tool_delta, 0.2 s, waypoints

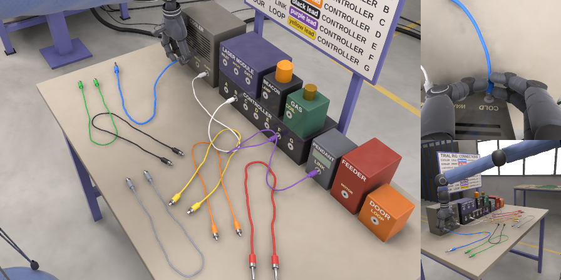R -113 830 1246, 6 100 3, -56 1 83, 4, tips 0 -16 159, 15 7 162, -15 14 161. Base. Camera 874, 0 70 71, 100 0 0

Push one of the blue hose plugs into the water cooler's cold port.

R491499500500499500496t500514492i500487493m500490495 B500500500
